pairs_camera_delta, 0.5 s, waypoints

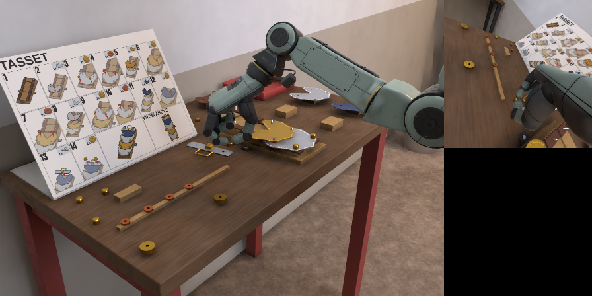R 16 -8 1003, 0 90 43, -100 4 -9, 1, tips 22 41 128, 25 67 131, 8 54 76, -13 51 67. Base. Camera 1277, -1 -90 -43

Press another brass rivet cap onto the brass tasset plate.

position x=+112 y=-44 z=+73 rotation rx=+0.3 ry=+18.3 rz=+8.2 grip=-1 thumb thumb_x=+1 thumb_y=+11 thumb_z=-5 index index_x=+2 index_y=-10 index_z=-5 middle middle_x=+0 middle_y=+0 middle_z=+0 ring ring_x=+0 ring_y=+0 ring_z=+0
